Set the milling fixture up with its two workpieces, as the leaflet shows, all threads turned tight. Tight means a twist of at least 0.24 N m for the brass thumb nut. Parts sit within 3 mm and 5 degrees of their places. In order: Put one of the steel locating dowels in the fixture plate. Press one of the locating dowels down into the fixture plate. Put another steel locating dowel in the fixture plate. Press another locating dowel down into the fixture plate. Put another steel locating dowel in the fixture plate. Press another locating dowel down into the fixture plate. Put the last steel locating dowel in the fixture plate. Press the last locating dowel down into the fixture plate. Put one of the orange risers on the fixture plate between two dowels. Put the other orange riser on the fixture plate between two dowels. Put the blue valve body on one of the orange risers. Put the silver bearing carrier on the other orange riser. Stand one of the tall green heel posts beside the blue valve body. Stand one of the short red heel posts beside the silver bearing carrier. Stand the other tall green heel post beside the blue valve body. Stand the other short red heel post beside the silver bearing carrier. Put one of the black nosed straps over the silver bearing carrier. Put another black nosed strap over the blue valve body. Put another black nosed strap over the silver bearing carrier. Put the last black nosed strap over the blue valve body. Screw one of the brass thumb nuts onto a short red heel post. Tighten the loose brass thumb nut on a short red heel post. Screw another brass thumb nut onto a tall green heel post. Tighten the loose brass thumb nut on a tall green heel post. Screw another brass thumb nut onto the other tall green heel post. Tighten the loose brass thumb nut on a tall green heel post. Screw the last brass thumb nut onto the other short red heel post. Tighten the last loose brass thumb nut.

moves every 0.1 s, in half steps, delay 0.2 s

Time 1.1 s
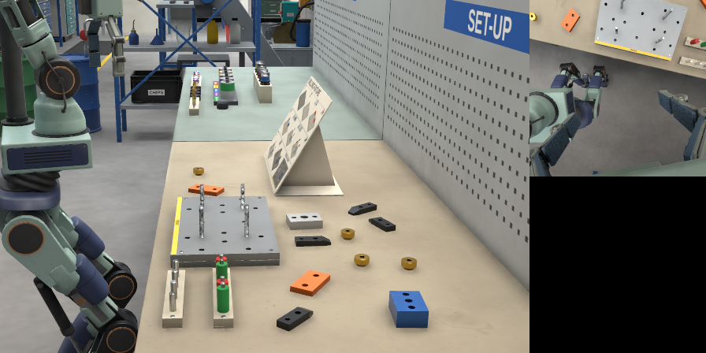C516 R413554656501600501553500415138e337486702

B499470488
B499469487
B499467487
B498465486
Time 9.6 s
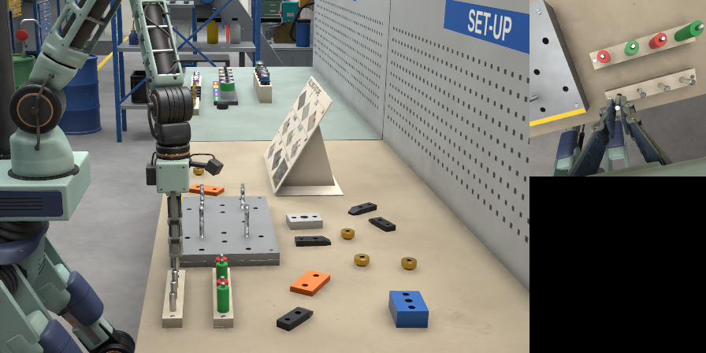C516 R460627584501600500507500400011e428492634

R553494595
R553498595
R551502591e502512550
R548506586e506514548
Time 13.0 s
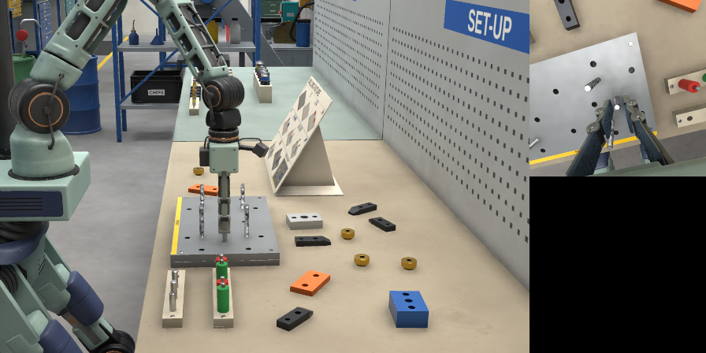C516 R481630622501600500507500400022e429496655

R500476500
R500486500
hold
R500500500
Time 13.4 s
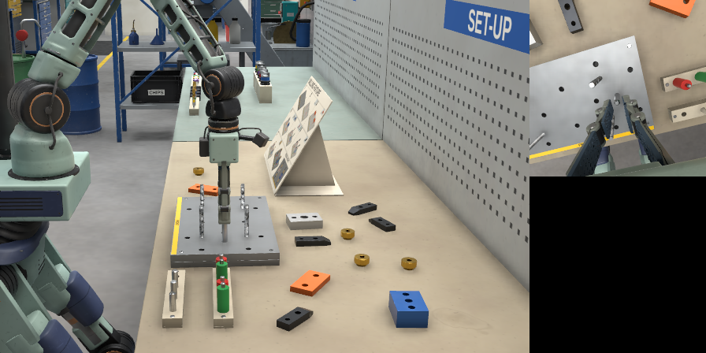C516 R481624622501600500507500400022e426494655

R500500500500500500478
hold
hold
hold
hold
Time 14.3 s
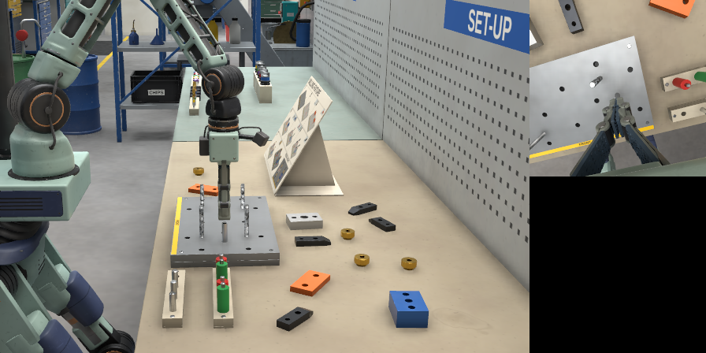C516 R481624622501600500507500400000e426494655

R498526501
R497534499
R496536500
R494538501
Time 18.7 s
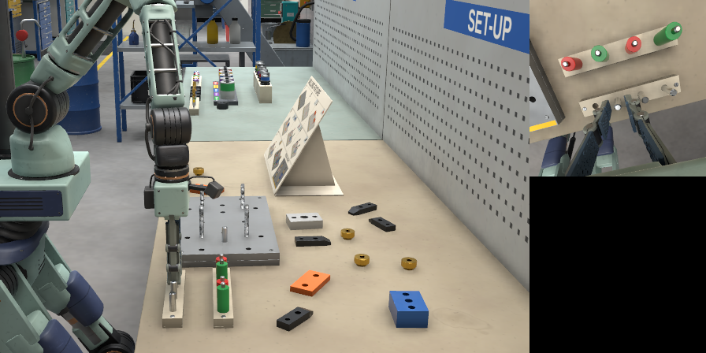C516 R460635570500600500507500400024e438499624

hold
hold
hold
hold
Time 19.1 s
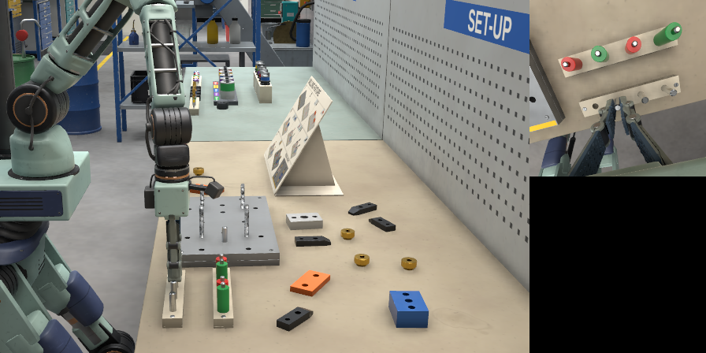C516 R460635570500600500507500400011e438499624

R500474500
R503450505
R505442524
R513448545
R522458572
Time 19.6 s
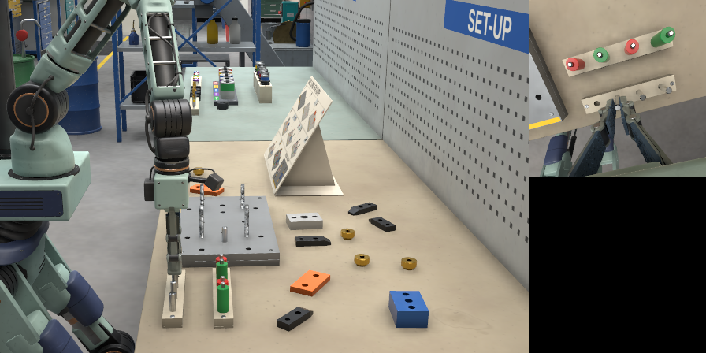C516 R460630570501600500507500400010e435496626

R528468591
R529472601e462482559
R532474602e462486554
R532474602e460488546
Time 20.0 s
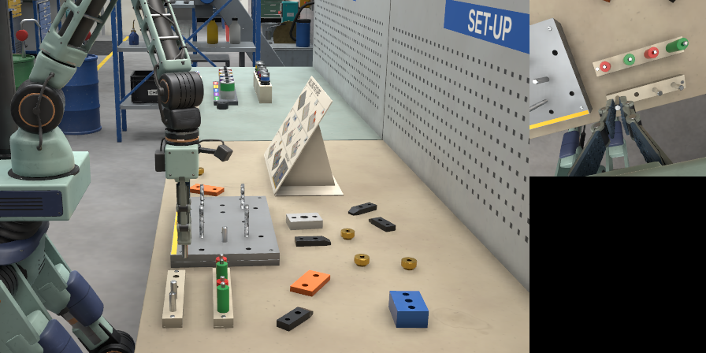C516 R464620584501600499507499400010e425490637

R531476601e463490538
R532476602e468492535
R531480601e475496535
R528492595e487502533
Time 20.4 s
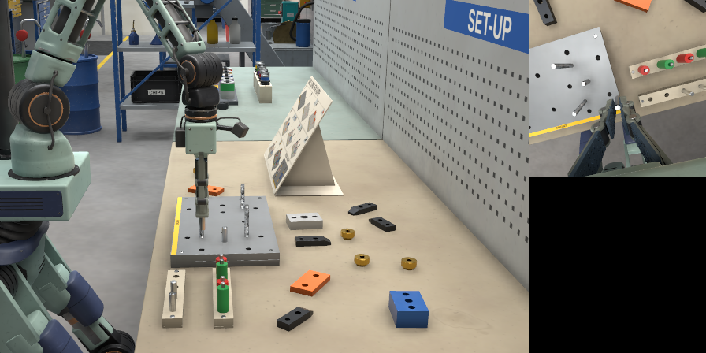C516 R471615607500600499507499400010e417488647

R525510583e501510535
R521536566
R515558544
R509562522
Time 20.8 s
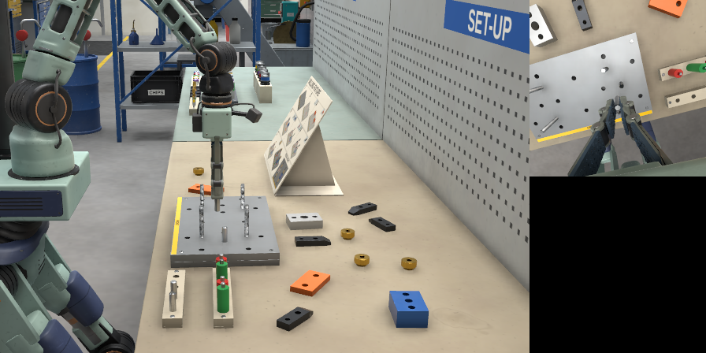C516 R477613628500600499507499400010e414488656

R503556512
R500532504
R500508500
hold
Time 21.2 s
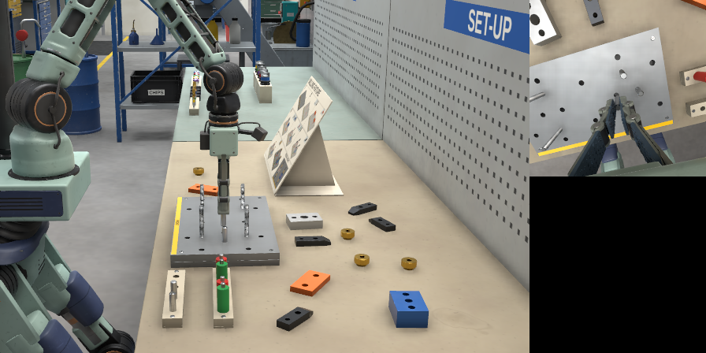C516 R480626634500600500507500400010e422494661

hold
R500500500
R501504502
R502508504
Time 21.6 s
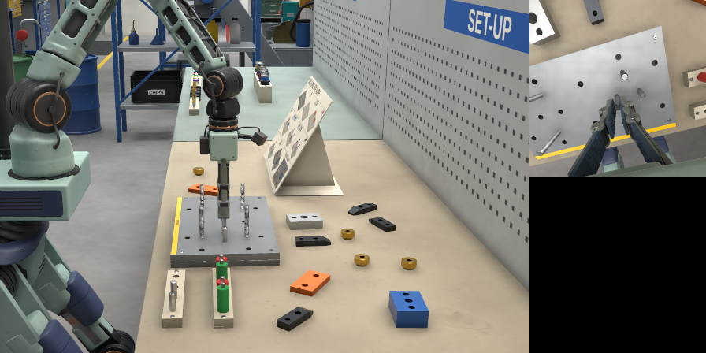C516 R480627635500600500507500400010e423495661

R503510501
R500508500
R500510500
R498510501
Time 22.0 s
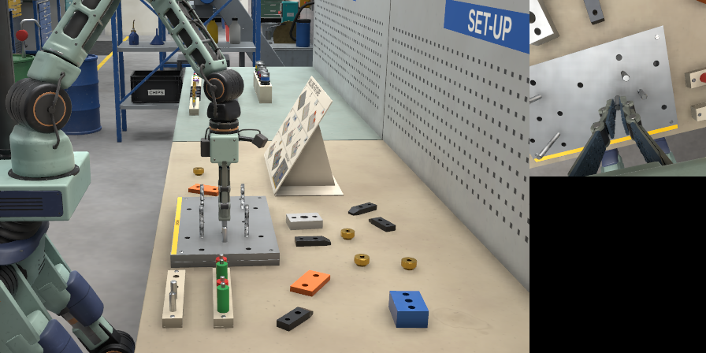C516 R480629635500600500507500400010e424495661

R500510500
R500514500
R500516500
R500516500
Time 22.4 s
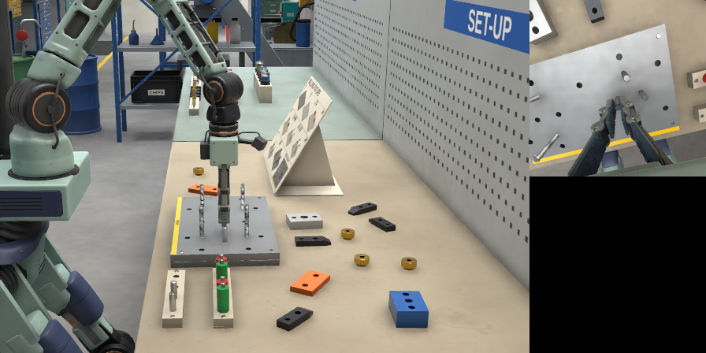C516 R480630635500600500507500400010e425496661

R500500500
hold
hold
hold
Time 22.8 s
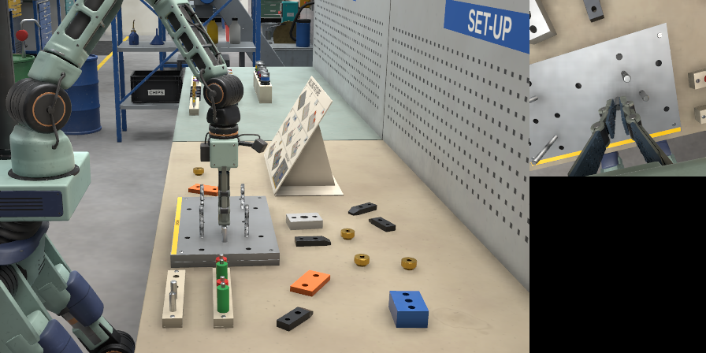C516 R480631635500600500507500400010e426496661

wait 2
R500498500500500500511
hold
R500498500
hold
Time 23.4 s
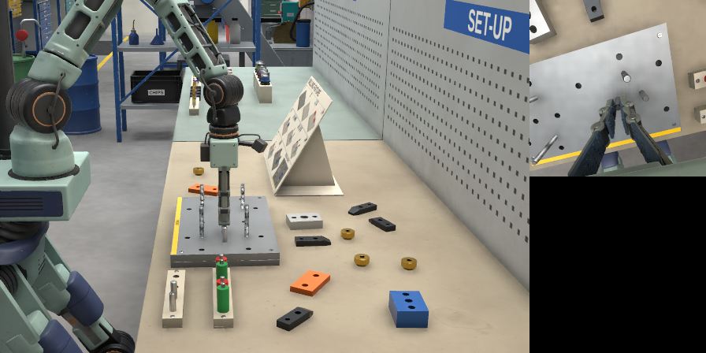C516 R480631635500600500507500400012e426496661

hold
R500490500
R500478500
R500474500
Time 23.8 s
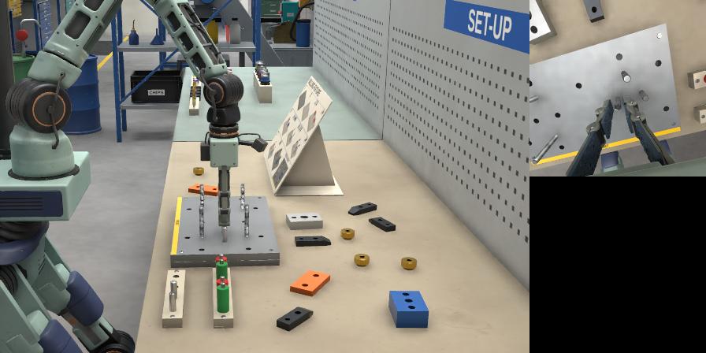C516 R480631635500600500507500400022e426496661

R500476500
R500484500
R500492500
hold
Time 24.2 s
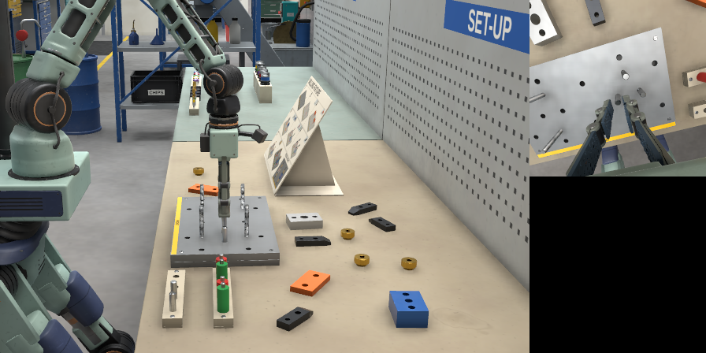C516 R480625635501600500507500400022e422494660

hold
R500500500500500500478
hold
hold
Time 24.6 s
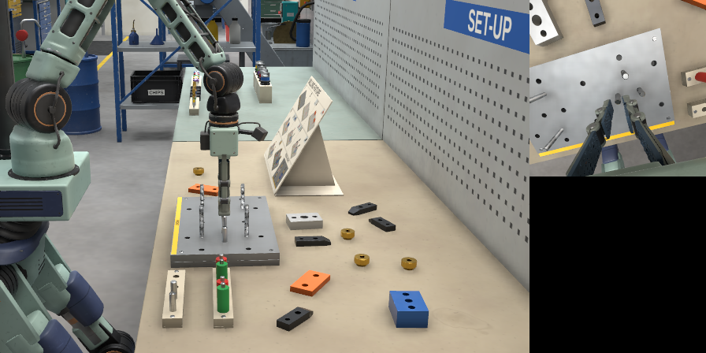C516 R480625635500600500507500400022e421493660

hold
R500502500
R500510500
R498518501
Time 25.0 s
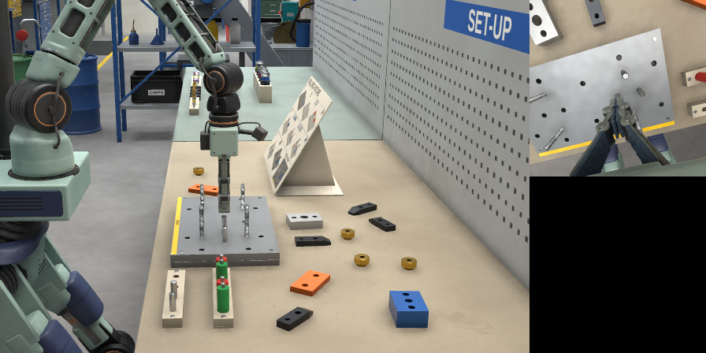C516 R480625635500600500507500400000e421493660

R497522499
R499524498
R498530501
R496532502
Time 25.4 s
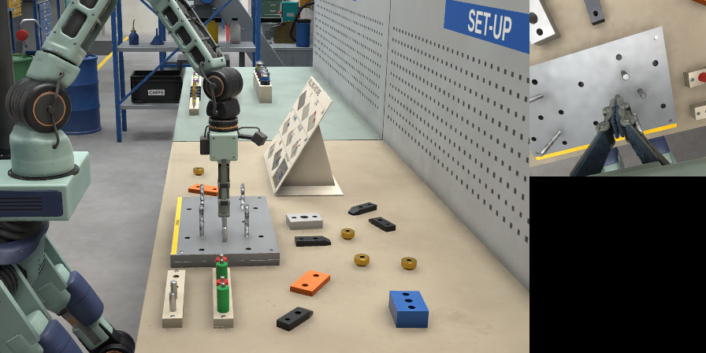C516 R480627635501600500507500400000e423494660

R496528500
hold
hold
R498514501500498500500
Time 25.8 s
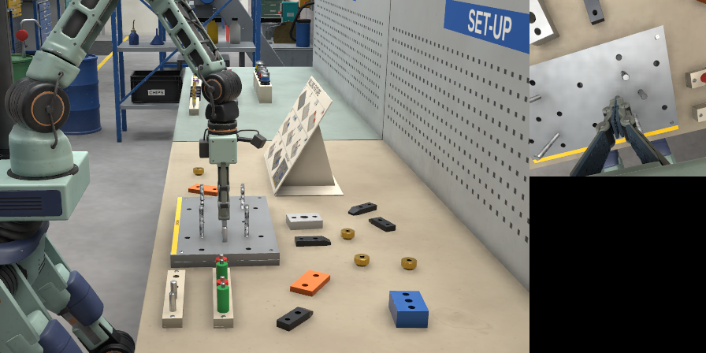C516 R480629635502600500507500400000e425495660

R500496500
R500472500500500500500
R500446500500502500532e463478498
R499434498e457474494
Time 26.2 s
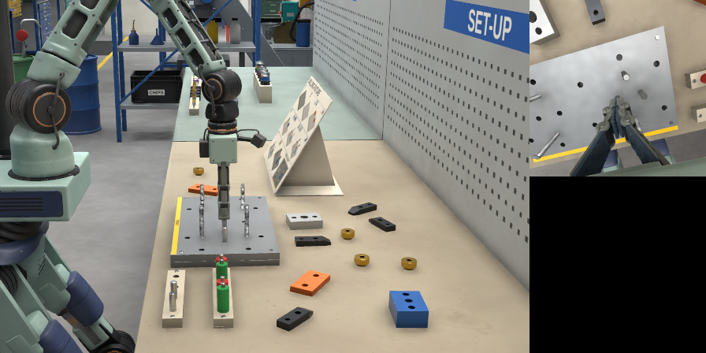C516 R480628635502600500508500400000e423495660

R498436492e460474486
R494452470e471480476
R488468448e483484470
R480486423e498490468
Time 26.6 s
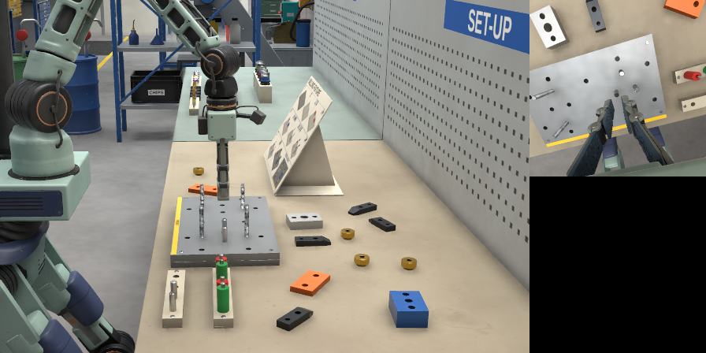C516 R480614633502600500507500400025e415489658

R478500409
R477508402
R475512399
R476514400
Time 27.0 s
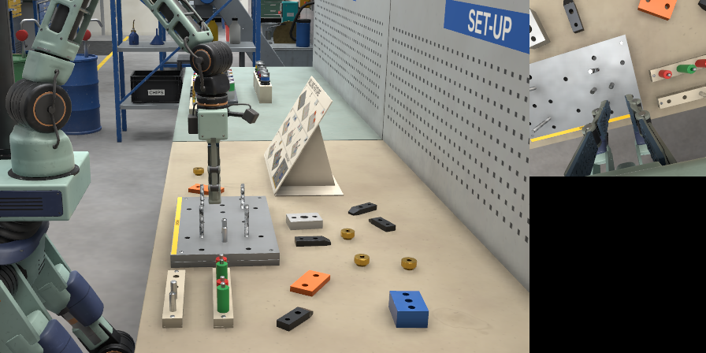C516 R475612616502600500507500400032e413487650

R476516400
R476518400498498501500e542516466
R477516402e543518466
R476516400e541520456
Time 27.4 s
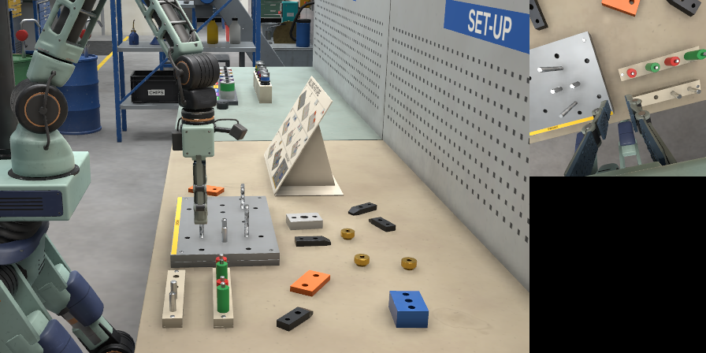C516 R470615593502600500507500400032e419488642

R476516400
R477518407
R480518412498500501500
R484522430
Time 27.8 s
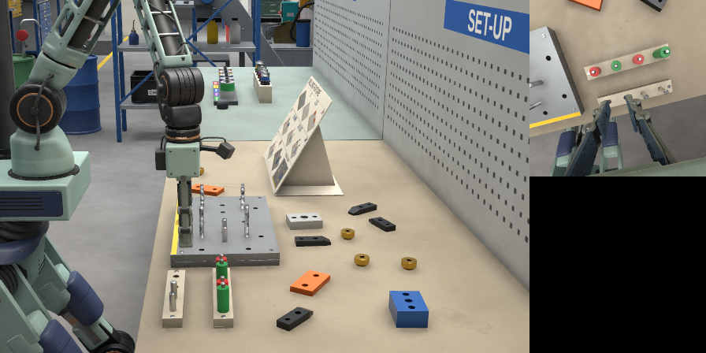C516 R465618574501600500508500400032e428492632

R489526454
R495516480
R499504494
hold
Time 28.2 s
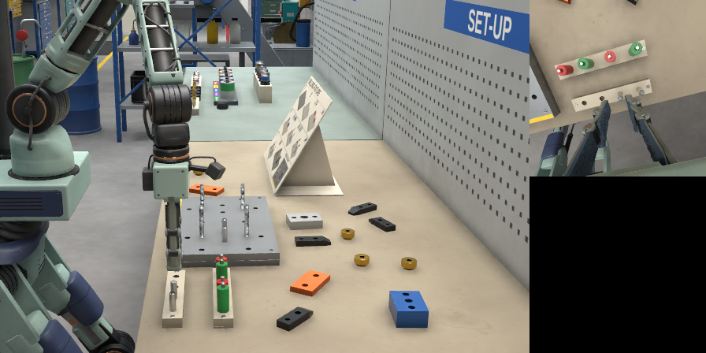C516 R461624559501600500508500400032e435497622

hold
R499516498
R496532497500502500500
R496542497e523522487
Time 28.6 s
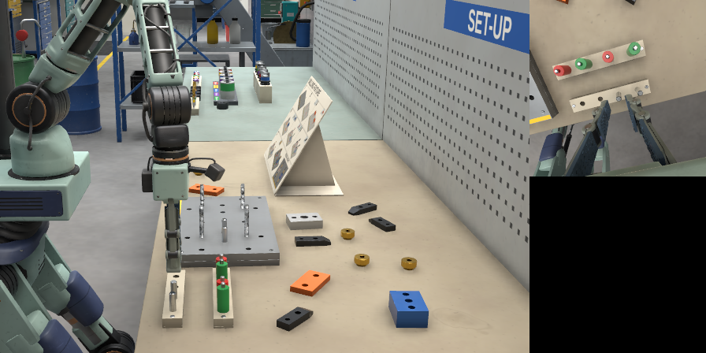C516 R461624558501600499508499400032e435497621

R500542500e523522489
R501536502
R500526500
R498514501
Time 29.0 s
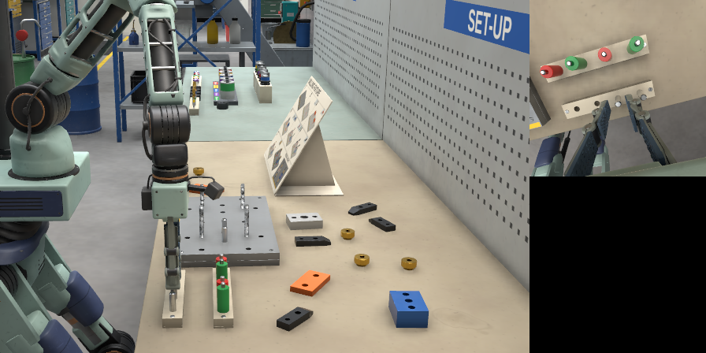C516 R461633558501600500507500400032e439501618

R500506500
hold
R500500500500500500468
hold
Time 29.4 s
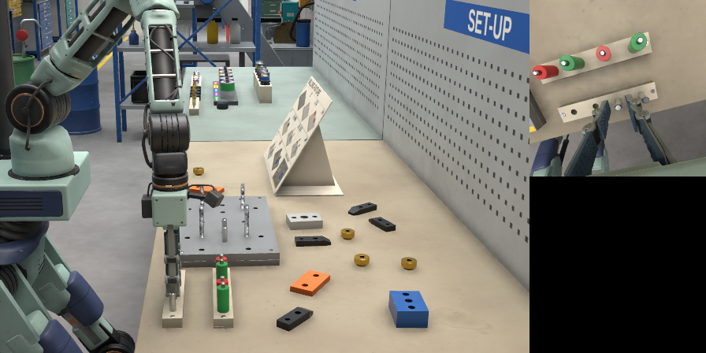C516 R461636558501600499507499400032e441503617

hold
hold
hold
hold
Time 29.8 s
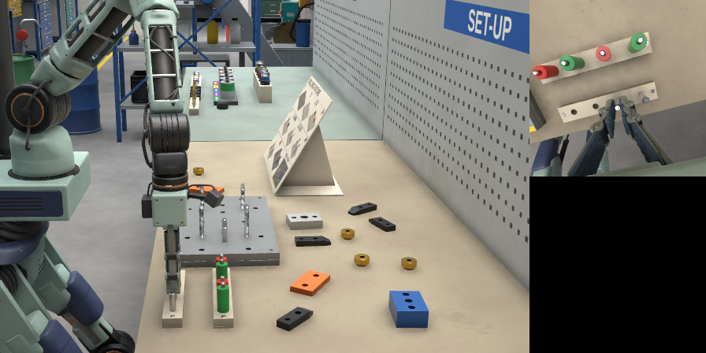C516 R461636558501600499507499400011e441503617

hold
hold
R500474500
R501448506
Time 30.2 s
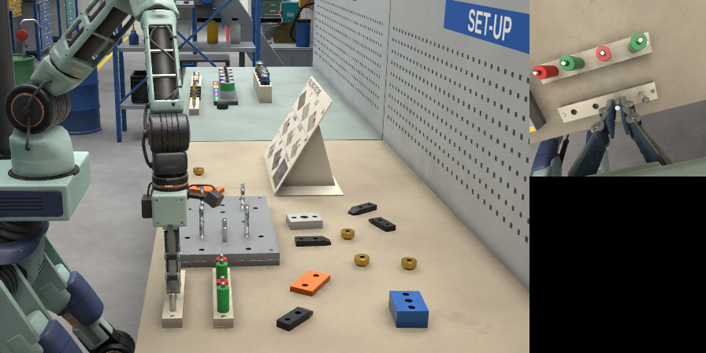C516 R461636558501600499507499400011e441503617

R504440531
R508446558
R512454581e460466564
R512462594e456470566
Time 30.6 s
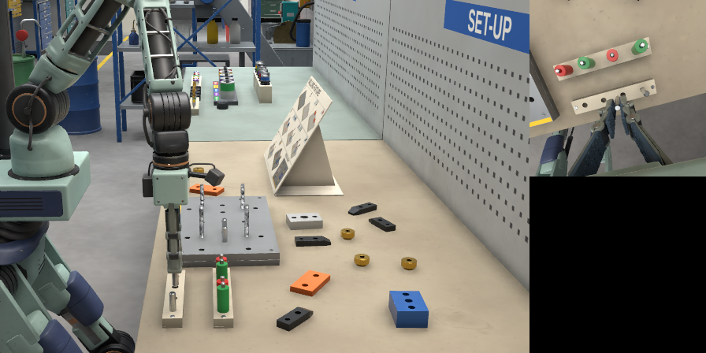C516 R461625563501600499507499400011e436498622

R514468602
R515468604
R517466603
R516466601
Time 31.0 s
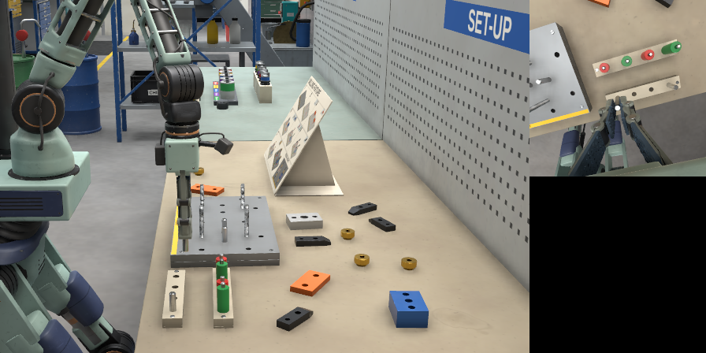C516 R464618581501600499507499400011e425490636

R514468602e445482529
R515468604e448484525
R515468604
R517472603
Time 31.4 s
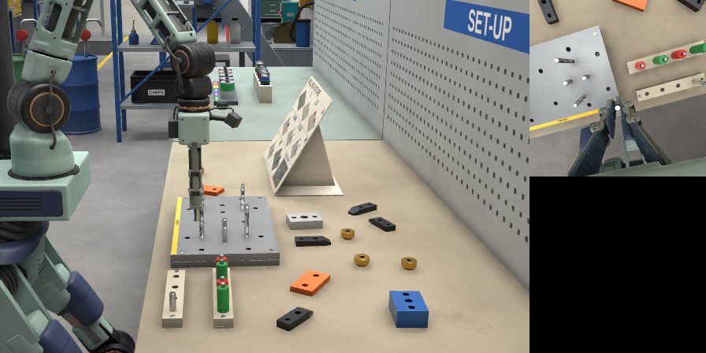C516 R468609606501600499507499400011e411485644

R515490599
R515508599
R515526599
R514538598e521522557
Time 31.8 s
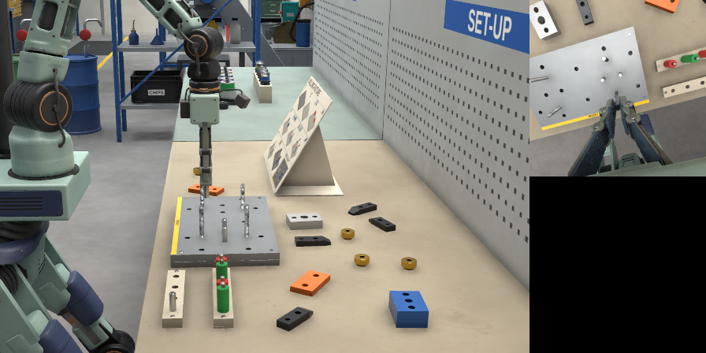C516 R471606629501600499507499400011e403483648

R515546595e523526562
R515546595e523528560
R514548593
R512548588
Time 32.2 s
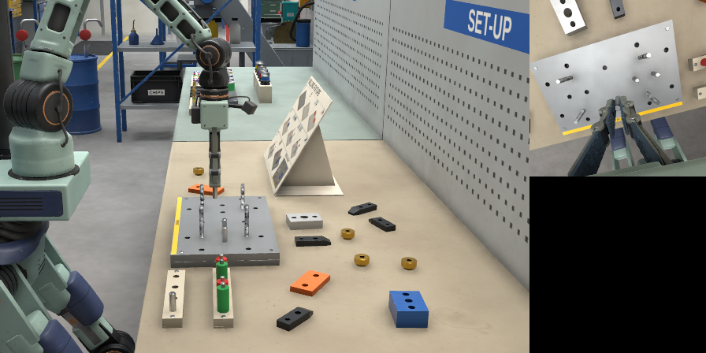C516 R475614651500600499507499400011e407487660

R510548566
R507544541
R503526516
hold
